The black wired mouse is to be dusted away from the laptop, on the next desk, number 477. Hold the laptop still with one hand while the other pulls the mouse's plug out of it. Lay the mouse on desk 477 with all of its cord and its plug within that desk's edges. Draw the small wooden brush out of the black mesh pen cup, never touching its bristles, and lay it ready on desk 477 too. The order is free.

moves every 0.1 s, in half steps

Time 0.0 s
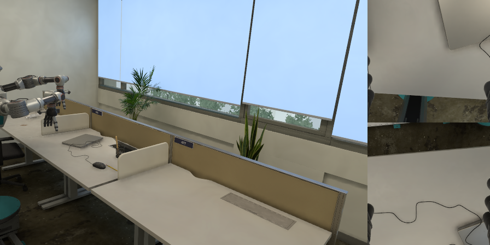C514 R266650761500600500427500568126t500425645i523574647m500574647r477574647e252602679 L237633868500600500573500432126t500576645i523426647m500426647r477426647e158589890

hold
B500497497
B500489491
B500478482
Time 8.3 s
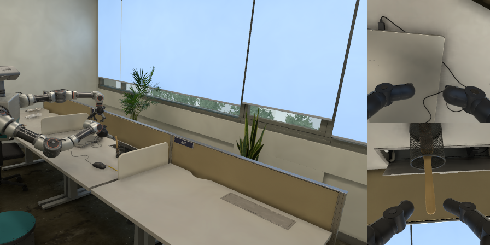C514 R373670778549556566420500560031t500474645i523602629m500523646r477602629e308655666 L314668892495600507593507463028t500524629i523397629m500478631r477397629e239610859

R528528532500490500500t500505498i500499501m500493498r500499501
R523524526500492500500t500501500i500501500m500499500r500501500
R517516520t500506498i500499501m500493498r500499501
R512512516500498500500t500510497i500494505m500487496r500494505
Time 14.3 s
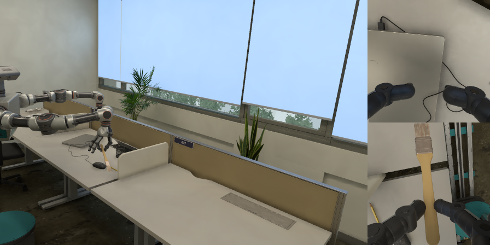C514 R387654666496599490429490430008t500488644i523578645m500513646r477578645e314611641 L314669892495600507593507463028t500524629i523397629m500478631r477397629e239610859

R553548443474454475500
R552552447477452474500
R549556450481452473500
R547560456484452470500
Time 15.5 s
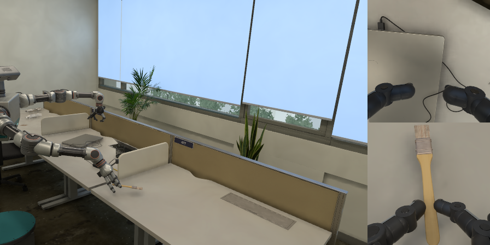C514 R415702645566575495511484402008t500488644i523578645m500513646r477578645e302637618 L314668892495600507593507463028t500524629i523397629m500478631r477397629e239610859

R503548503
R499532502
R499522502
R500514500
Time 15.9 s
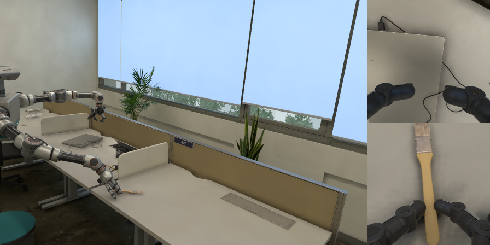C514 R416709646568573497513484402008t500488644i523578645m500513646r477578645e302641620 L314669892495600507593507463028t500524629i523397629m500478631r477397629e239610859

hold
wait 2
R500502500
R501502498
hold
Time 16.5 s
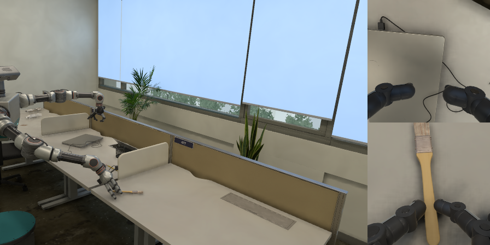C514 R416709645568573497513484402008t500488644i523578645m500513646r477578645e302641620 L314669892495600507593507463028t500524629i523397629m500478631r477397629e239610859

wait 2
R500500500
hold
L499500497
hold
Rt500512495m500479491 L500500500
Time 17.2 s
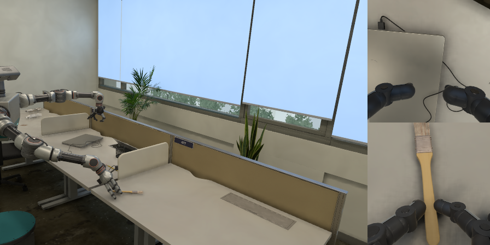C514 R416709645568573497513484402008t500488644i523578645m500513646r477578645e302641620 L314669892495600507593507463028t500524629i523397629m500478631r477397629e238610859

R500502500t500505498m500492497
Rt500499500m500501500
L500500500
Rt500498500m500501499
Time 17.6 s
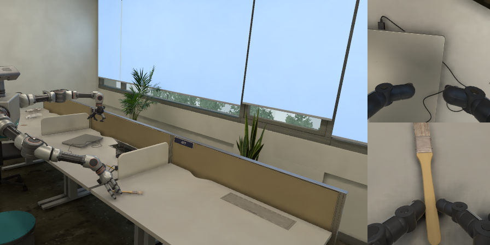C514 R416709645568573497513484402011t500487644i523578645m500516647r477578645e302641620 L314668892495600507593507463028t500524629i523397629m500478631r477397629e239610859

Rt500497500m500501499
Rt500494500m500503499
hold
Rt500494501
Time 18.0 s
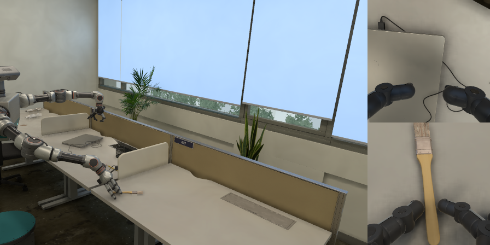C514 R416709645568573497513484402016t500485644i523578645m500518646r477578645e302641620 L314668892495600507593507463028t500524629i523397629m500478631r477397629e239610859

Rt500494501m500499500
R500498500t500490501i500506497m500501501r500506497
R493482502t500483501i500514492m500508501r500514492
R484462503t500477500i500514492m500514501r500514492
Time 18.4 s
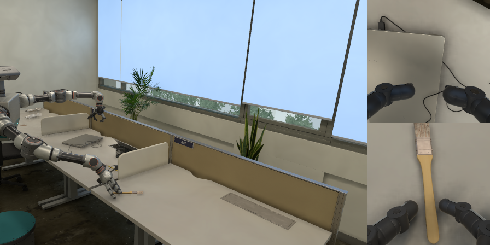C514 R415709645568573497513484402023t500479644i523581643m500519646r477581643e301640619 L314669892495600507593507463028t500524629i523397629m500478631r477397629e239610859

R474434504t500482500i500513491m500517500r500513491
R466412508502498501500t500484500i500511492m500518500r500511492
R462404515501494503500t500485500i500509493m500519500r500509493
R463406524501488504500t500484500i500506495m500519500r500506495
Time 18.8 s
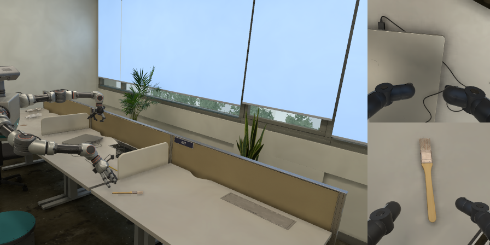C514 R408690648568573498515484402069t500456645i523599632m500542647r477599632e297632609 L314668892495600507593507463028t500524629i523397629m500478631r477397629e239610859

R464408533501484504500t500482500m500519500
R465408539501482504500t500483500m500518499
R465410544503480505500t500480500m500518500
R464412547503478505500t500485500m500514499
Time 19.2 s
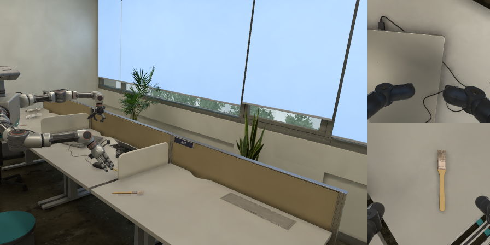C514 R399670656565575508528486405113t500435645i523602629m500566647r477602629e294625603 L314668892495600507593507463028t500524629i523397629m500478631r477397629e239610859

R462418555501478504500m500508500
R459426563500478506500t500495500
R459436571500478506500
R456444579501478504500
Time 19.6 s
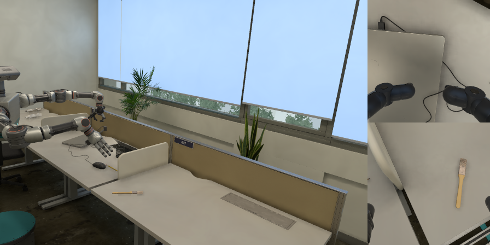C514 R390654669561577518543487411126t500425645i523602629m500574647r477602629e294620603 L314668892495600507593507463028t500524629i523397629m500478631r477397629e239610859

R455456582501478504500
R455464584501478504500e519486521
R453474588500478506500e521488526
R455480591500478506500e526490531
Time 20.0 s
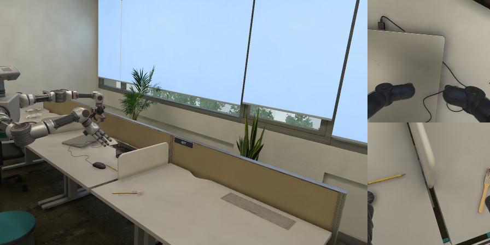C514 R379646688554579528558488419126t500424645i523602629m500574647r477602629e298618608 L314668892495600507593507463028t500524629i523397629m500478631r477397629e239609859

R454486592501478504500e527492536
R454488592499480504500e529500543
R456490593499480504500e530498545
R456494593501480504500
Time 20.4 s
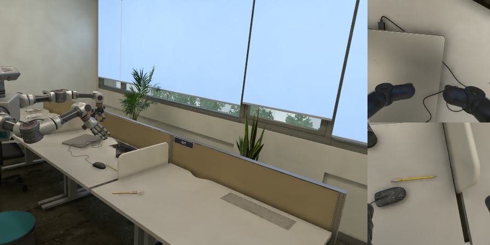C514 R370643707548581534569489428126t500424645i523602629m500574647r477602629e304617617 L314668892495600507593507463028t500524629i523397629m500478631r477397629e239610859

R454494592498480506500
R456492593499480504500
R455492595499480504500
R454492592499480504500
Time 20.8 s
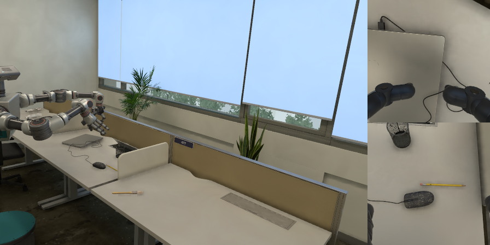C514 R359642727540583540579491440126t500424645i523602629m500574647r477602629e311616631 L314669892495600507593507463028t500524629i523397629m500478631r477397629e239610859

R454492592499480504500
R456492593499480504500
R456492593499480504500
R456492593499480504500
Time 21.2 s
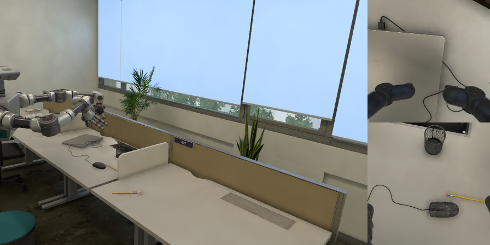C514 R347639751529585544589493455126t500424645i523602629m500574647r477602629e316614647 L314668892495600507593507463028t500524629i523397629m500478631r477397629e239610859

R453492594499480504500
R453492594499480504500
R454492592497480501500
R456492593497482501500
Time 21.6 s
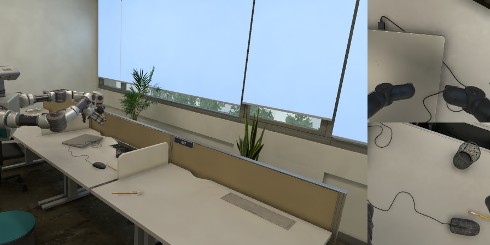C514 R336638772520586546595494469126t500424645i523602629m500574647r477602629e317613666 L314669892495600507593507463028t500524629i523397629m500478631r477397629e239610859

R456492593499482504500
R454492592499480504500
R454496592499480502500
R452500592497480501500
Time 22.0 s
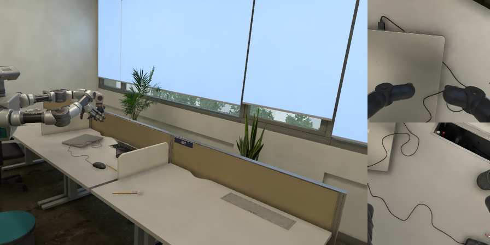C514 R325636793511588547599496484126t500424645i523602629m500574647r477602629e315611686 L314669892495600507593507463028t500524629i523397629m500478631r477397629e239610859

R450506591497480501500
R448514591497478501500
R446528584497478501500
R446540577497480501500
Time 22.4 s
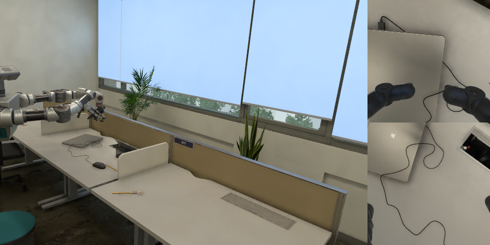C514 R313640813502589545600498501126t500424645i523602629m500574647r477602629e307611706 L314669892495600507593507463028t500524629i523397629m500478631r477397629e239610859

R447552569497480501500
R447562561497480501500
R450566553499482502500
R451566548499482502500
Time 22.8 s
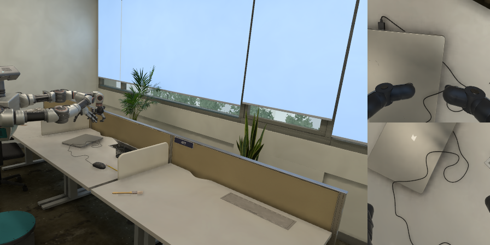C514 R301653827493590543599499516126t500424645i523602629m500574647r477602629e299617720 L314669892495600507593507463028t500524629i523397629m500478631r477397629e239610859

R462552534498486499500
R476534524498492499500
R488518513500496500500
hold
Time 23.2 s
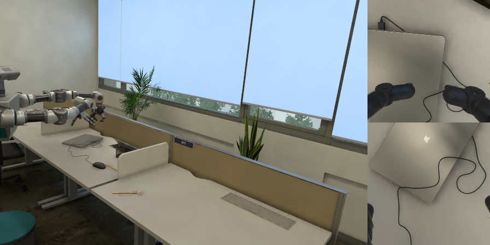C514 R295662832490591541597500524126t500424645i523602629m500574647r477602629e294621727 L314669892495600507593507463028t500524629i523397629m500478631r477397629e239610859

hold
hold
hold
hold
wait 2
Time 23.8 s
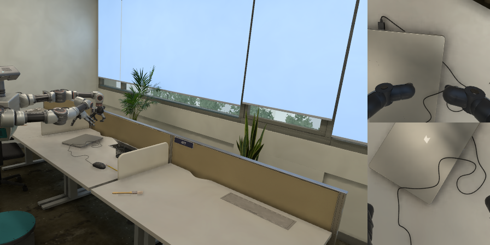C514 R295662832490591541597500524126t500424645i523602629m500574647r477602629e294621726 L314669892495600507593507463028t500524629i523397629m500478631r477397629e239610859

hold
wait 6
B499503500
L502500501 B494513498
B487526496
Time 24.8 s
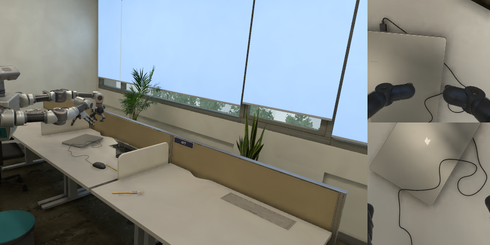C514 R293662834490590542597500523126t500424645i523602629m500574647r477602629e292621728 L313668894495600508593508463028t500524629i523397629m500478631r477397629e237610860

B480538495
L491500508 B476545494
B475547493
B477543494
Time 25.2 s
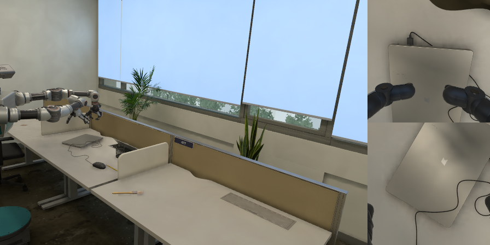C514 R277662848491591541598500522126t500424645i523602629m500574647r477602629e277621740 L298668907496600507592507461028t500524629i523397629m500478631r477397629e224610874

B481534495
B488522497
B496509499
hold
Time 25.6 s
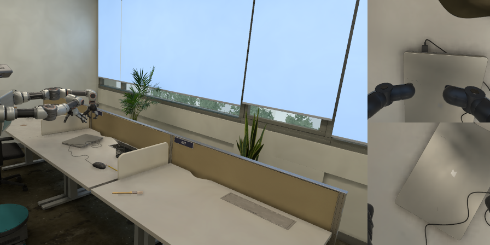C514 R271662854492591541598500521126t500424645i523602629m500574647r477602629e268621748 L292669913496600507592507460028t500524629i523397629m500478631r477397629e216610882

hold
hold
hold
hold
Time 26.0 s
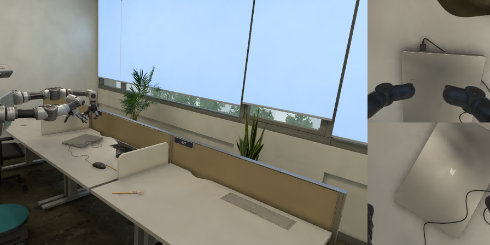C514 R272662853491591541598500521126t500424645i523602629m500574647r477602629e268621747 L293668912496600508592507461028t500524629i523397629m500478631r477397629e217610881

hold
hold
hold
R500508500e500508500 L500508500e500508500
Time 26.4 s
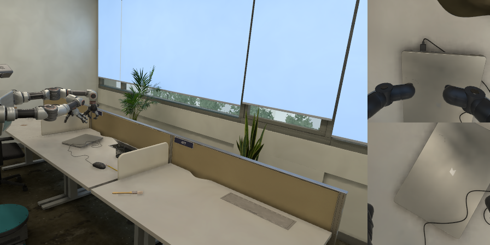C514 R272662853491591541598500521126t500424645i523602629m500574647r477602629e268621747 L293669912496600508592507460028t500524629i523397629m500478631r477397629e217610881

R499520502e500520500 L499520502e500520500
R500534500e500534500 L500534500e500534500
R500544500e500542500 L500546500e500542500
R500554500e500548500 L500554500e500548500
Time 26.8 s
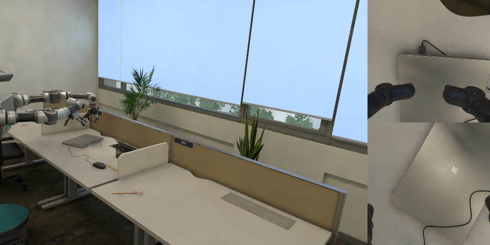C514 R272671853491591541598500521126t500424645i523602629m500574647r477602629e268628747 L293678912495600508592507461028t500524629i523397629m500478631r477397629e217617881

R500552500e500548500 L500550500e500548500
R500544500e500544500 L500544500e500544500
R500540500e500542500 L500540500e500542500
R500542500e500544500 L500542500e500542500
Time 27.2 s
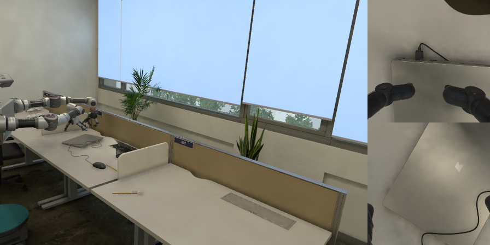C514 R272681853491591541598500521126t500424645i523602629m500574647r477602629e268638747 L293688912496600508592507461028t500524629i523397629m500478631r477397629e217627881

R500544500e500544500 L500546500e500544500
R500546500e500544500 L500546500e500546500
R500544500e500544500 L500544500e500544500
R500538500e500542500 L500538500e500542500
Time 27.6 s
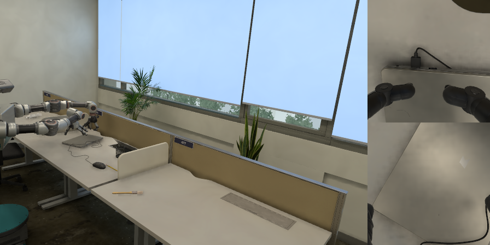C514 R272691853491591541598500521126t500424645i523602629m500574647r477602629e268648747 L293698912495600508592507461028t500524629i523397629m500478631r477397629e217637881

R500530500e499536502 L500528500e501538498
R500518500e499522502 L500518500e503522499
L500506500e500508500
hold
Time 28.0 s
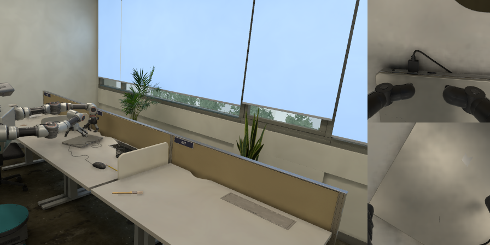C514 R272694853491591541598500521126t500424645i523602629m500574647r477602629e268653747 L293701912496600508592507460028t500524629i523397629m500478631r477397629e217642881

hold
hold
R501520503496500499500 L488514513500498500500
R501538504492500500500 L473526525500496500500
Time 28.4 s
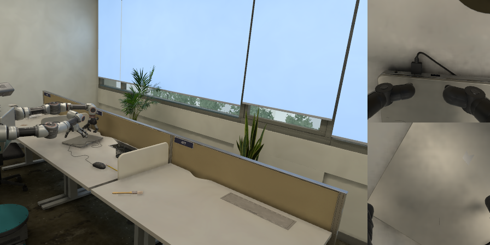C514 R272697853492591540598500521126t500424645i523602629m500574647r477602629e267653748 L291703914495600508592507461028t500524629i523397629m500478631r477397629e216643882

R498544506492500500500 L473538525500496500500
R500542506492500498500 L484544516
R503534503494500498500 L494538506
R502524501 L499528502
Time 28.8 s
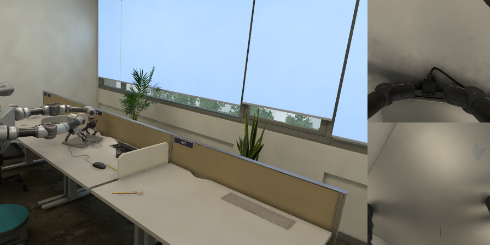C514 R272705854492593535598500521126t500424645i523602629m500574647r477602629e264656752 L288711917495600508592507463028t500524629i523397629m500478631r477397629e212647885

R498520499 L499524502
R500522500 L499520502
R502530501t500500499 L501514503
R502536501m500497501
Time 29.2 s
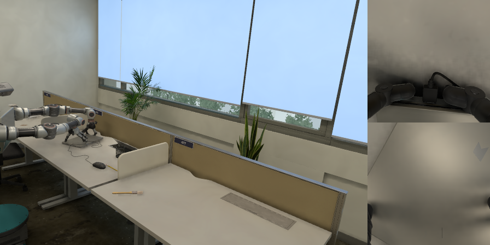C514 R272706854492593536598500521126t500423645i523602629m500577646r477602629e264657752 L287714917496600508593507463028t500524629i523397629m500478631r477397629e213649885

hold
R504536499m500495502
Rt500503501
Rm500494503
Rt500504502m500493503 Lt500499500
Rm500492503
Rt500505503m500491503 L503508503
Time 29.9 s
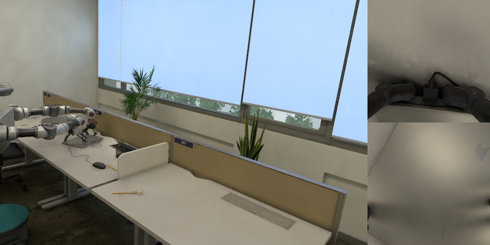C514 R272706854493593536598499521126t500422643i523602629m500577645r477602629e264657752 L287714917496600508593507463028t500524629i523397629m500478631r477397629e213649885

Rt500506503 L507510504
Rm500490504
Rt500507503
Rm500489505 Lt500501501
Rt500507504m500488505
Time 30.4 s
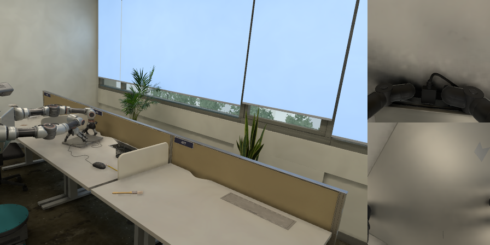C514 R272706854492593536598500521126t500422644i523602629m500577645r477602629e264657752 L288714917496600508592507463027t500523628i523397629m500478631r477397629e213649885

Rt500508504m500487505 Lt500500501m500502500
Lt500496501m500505500
R504538499t500508503m500486505 Lm500505500
Rt500509503 Lt500496500m500505500
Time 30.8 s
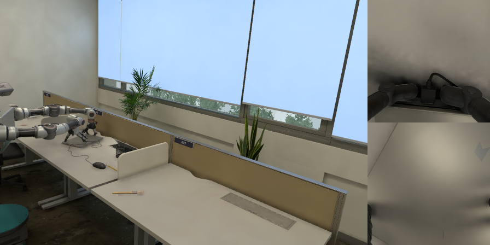C514 R272706854492593536598500521126t500423645i523602629m500577645r477602629e264657751 L288714917496600508592507463021t500520629i523397629m500482631r477397629e213649885

Rm500485506 Lt500497500m500505500
Rm500484506 Lt500497500m500505500
Rt500510503m500483506 Lt500497500m500505500
Rm500482506 Lt500497500m500500499
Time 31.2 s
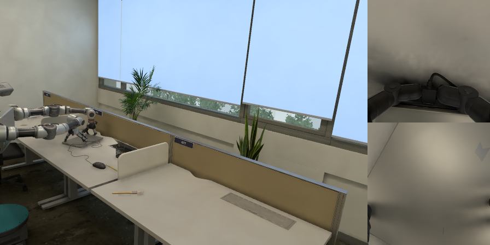C514 R271706854492593536598500521126t500423644i523602629m500578645r477602629e264657752 L288714917496600508593507463013t500517629i523397629m500486631r477397629e213649885

Rt500510504m500481506 Lt500496500m500499499
Rt500511504 Lt500496498i500502502m500510495r500502502
Rm500480506 Lt500489493i500506505m500522487r500506505
Rt500512505m500479507 Lt500483488m500529478
